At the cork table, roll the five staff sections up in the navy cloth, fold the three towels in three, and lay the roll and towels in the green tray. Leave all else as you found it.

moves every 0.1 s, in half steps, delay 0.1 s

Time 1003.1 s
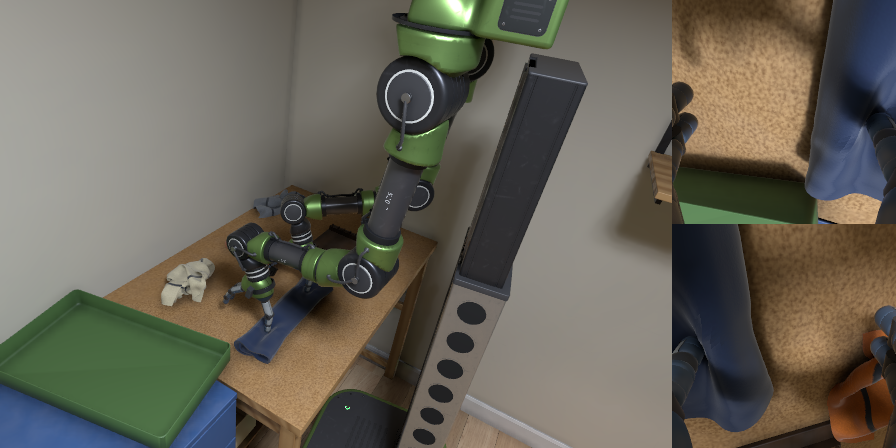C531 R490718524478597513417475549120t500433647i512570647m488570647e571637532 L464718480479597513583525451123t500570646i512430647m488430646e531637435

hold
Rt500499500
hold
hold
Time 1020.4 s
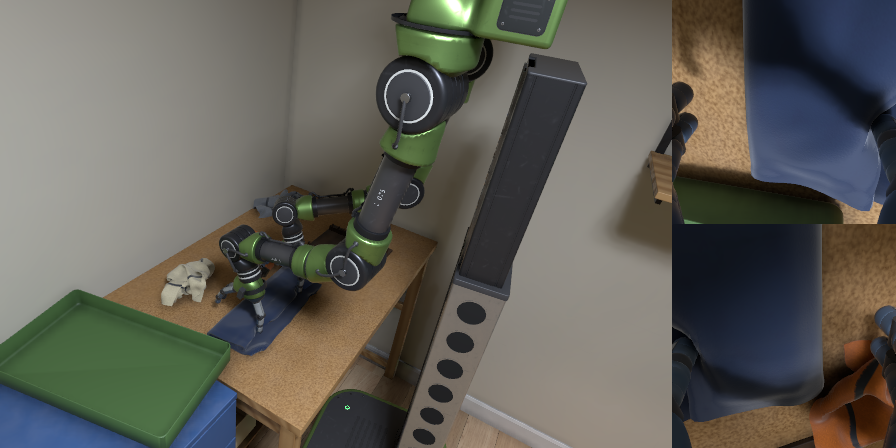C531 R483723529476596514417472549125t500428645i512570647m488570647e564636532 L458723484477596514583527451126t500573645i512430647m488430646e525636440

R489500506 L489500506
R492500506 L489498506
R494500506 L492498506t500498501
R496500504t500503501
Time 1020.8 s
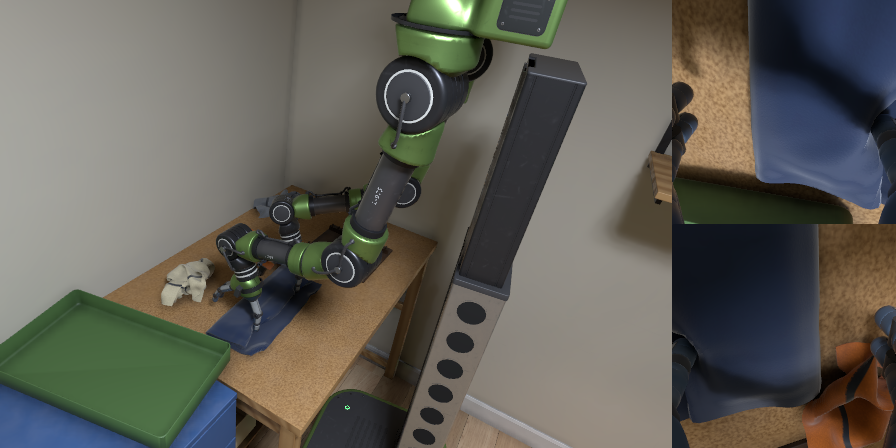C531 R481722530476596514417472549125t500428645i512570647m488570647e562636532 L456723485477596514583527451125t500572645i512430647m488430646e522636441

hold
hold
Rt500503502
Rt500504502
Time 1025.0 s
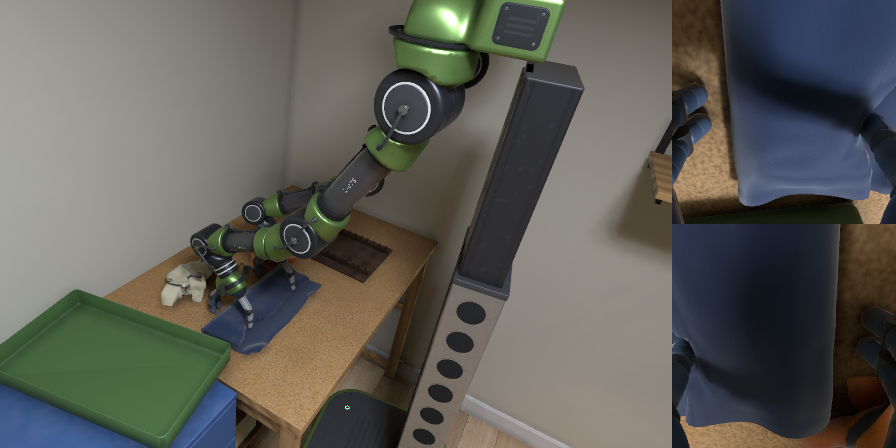C531 R477728530503600498414503551114t500428645i512560647m488559647e536631535 L452728486503600498586496449103t500561645i512441647m488442647e499630455

Ri500489500m500489500 L504498499500500500500t500487500i500512500m500512500
R504500499500500500500i500489500m500490500 L504498499t500497501i500501500m500501500
Rt500507502i500501500m500499500 L504498499500500497500t500491500i500505500m500506500
R504500499t500505501i500498500m500498500 L506500497t500486500i500509500m500510500
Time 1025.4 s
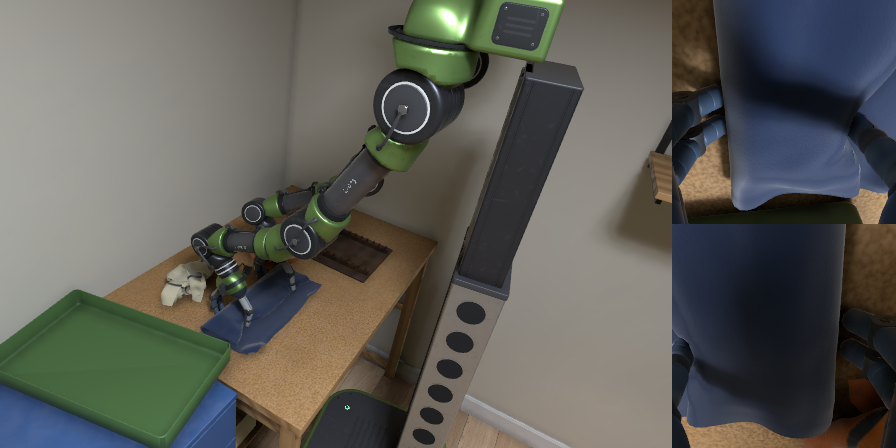C531 R478728529503600498414504551102t500427645i512547647m488547647e536631535 L453728485503600497586496448082t500551645i512452647m488452647e500631455

Rt500512500i500497500m500497500 Lt500484499i500512500m500512500
R504500499500500500500t500512500 Lt500485499i500512499m500512499
Rt500512500 L506498497i500511499m500511499
Rt500513500 L506498497t500493499i500509499m500509499
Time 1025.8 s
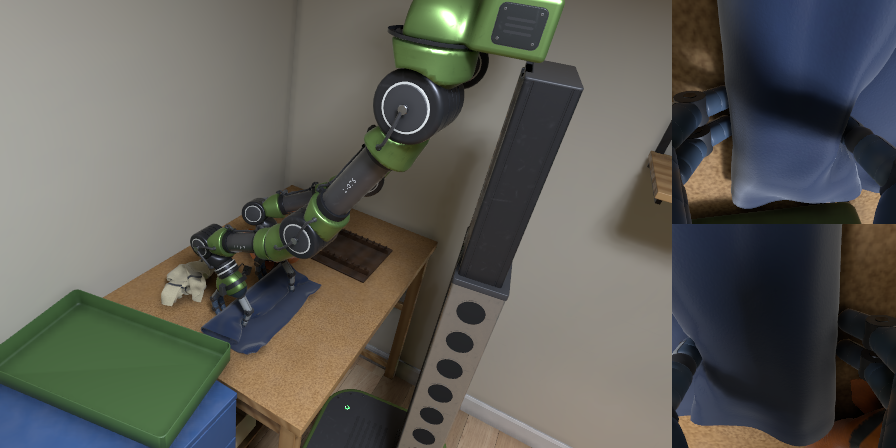C531 R478728529504600498414504551091t500436645i512544647m488544647e537631535 L453728485504600497586495448063t500539645i512459647m488459647e499631455

Rt500512500 L506498497499500499500t500495500i500506500m500507500
R501500501499500499500t500513500 L503498500t500496500i500504500m500505500
R499500501t500503501i500496500m500495500 L500500500t500498500m500504500
R496500504t500507500i500490499m500490499 L497500503i500503500
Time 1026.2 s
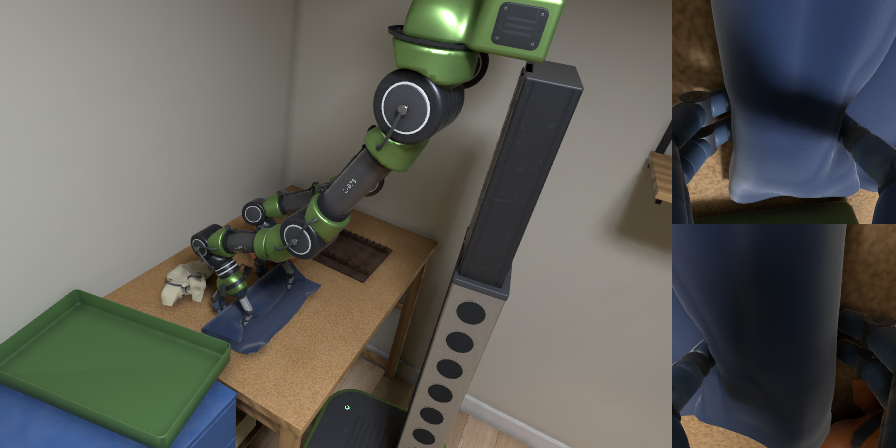C531 R478728529504600498414505551076t500450645i512544647m488543647e536631535 L454728485505600497586494449060t500539645i512462647m488462646e500631455

R496500504t500512499i500486498m500486498 L496500504t500498500i500502500m500503500
R496500504t500514499i500487498m500488498 L496500504t500498500
R494498503i500491499m500491499 L497500503m500502500
R494498503t500507500i500494500m500493500 L494498503
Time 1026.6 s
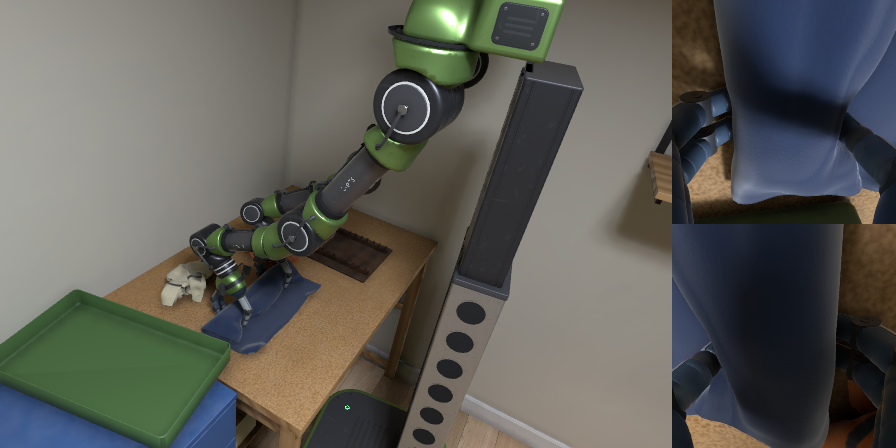C531 R477729530505600497414505551057t500458645i512533646m488533646e534630536 L453728486505600497586494449062t500541645i512462647m488462647e498629456

R494498503t500505500i500496500m500495500 L494498503
R496498504t500503500 L494498503t500498500i500501500
R496498504t500502500i500498501m500497501 L496498504
R496498504t500501500 L496498504
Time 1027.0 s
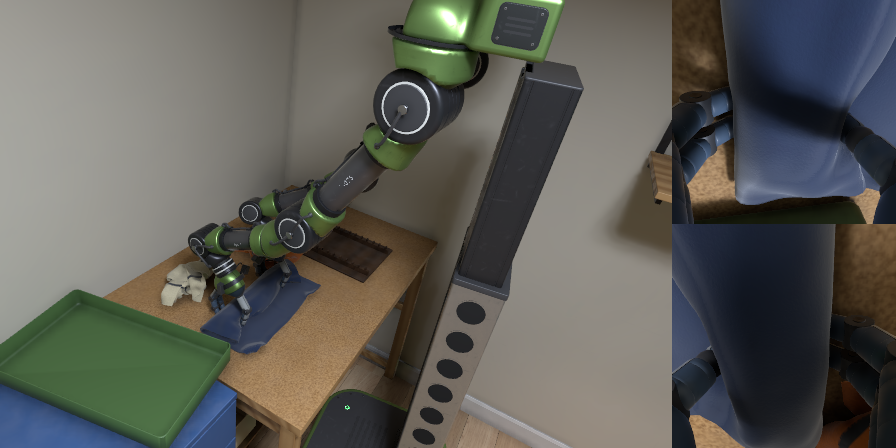C531 R476728530504600497414505551050t500461645i512529646m488528646e532629536 L452728486505600497586494449063t500541646i512462647m488462647e496628457

R496498504m500498500 L496498504
Le490496507
hold
Lm500502500
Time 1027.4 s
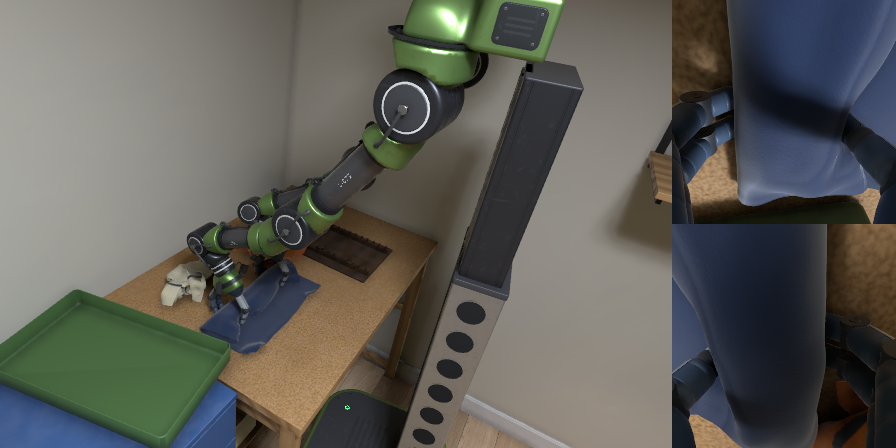C531 R475728531505600497414505551049t500461645i512527647m488527646e531628536 L451728487505600497586494449063t500541646i512462647m488462647e495627458

L501498499
hold
hold
Rt500501500
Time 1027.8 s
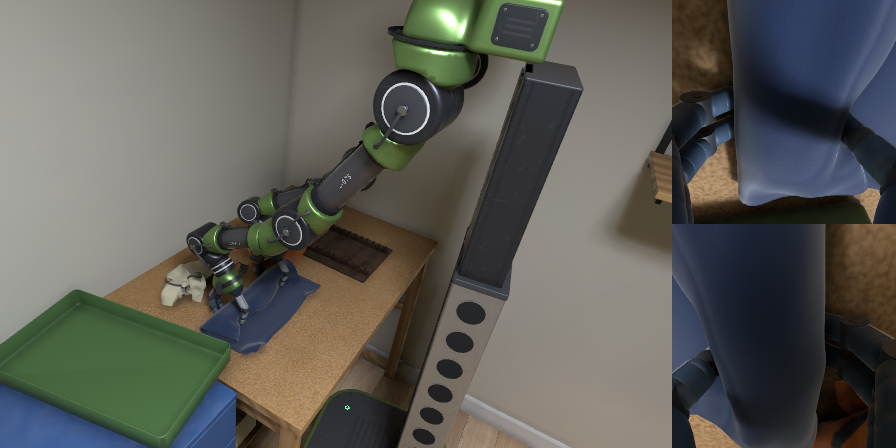C531 R475728531504600497414505551049t500460645i512527647m488527646e531628536 L451728487505600497586494449063t500541646i512462647m488462647e495628458

hold
hold
hold
hold
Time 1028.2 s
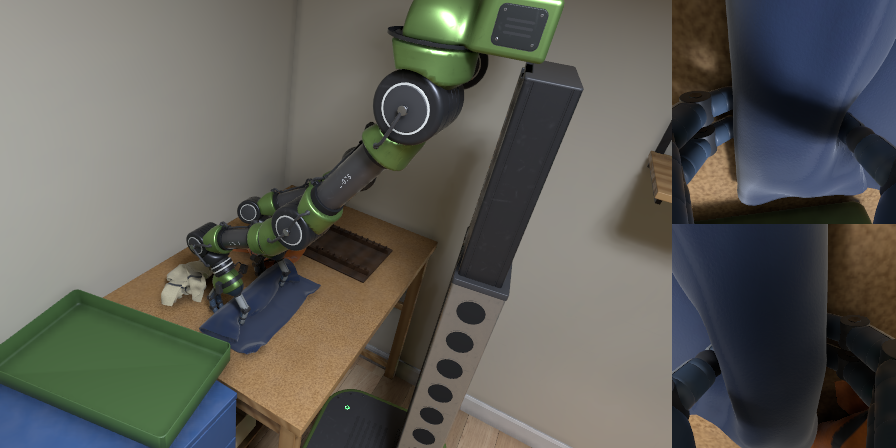C531 R475728531504600497414505551049t500460645i512527647m488527646e531628536 L451728487505600497586494449063t500542646i512462647m488462647e495628458

R511498494 L511498494500500503500
R520496489503500503500t500499500i500505500m500504501 L518496490501500504500t500499500i500499500m500499500
R525496486504500507500t500496500i500512500m500513501 L524496487504500507500t500503500i500496500m500496500
R524494487506500508500t500493500i500516500m500517500 L521494487506500508500t500505500i500494500m500494500
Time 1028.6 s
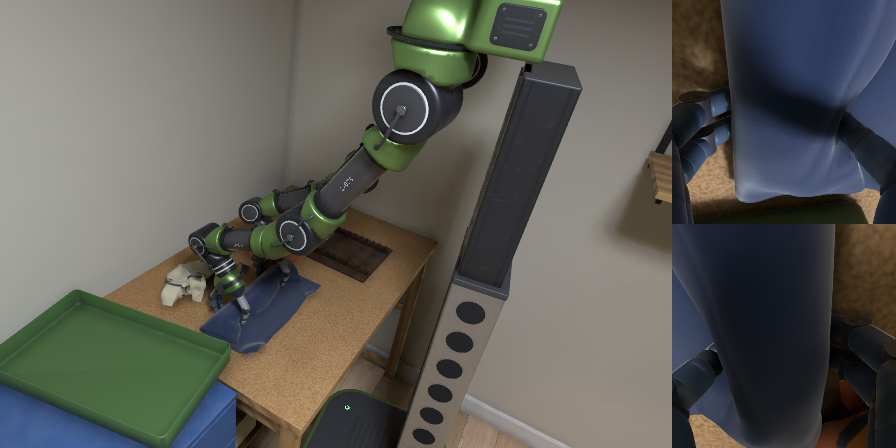C531 R477728530503600498414503551055t500459645i512532647m488532647e536631535 L452728486503600498586496449065t500542646i512460647m488460647e500631455

R521494490506500511500i500513500m500514499 L518494490507500510500t500505500i500494500m500495500
R518494490507500513500 L514494491506500511500i500496500m500496500
R518496490507500513500 L513494493506500511500t500501500i500497500
R518494490507500513500m500501500 L513494493507500513500i500499500
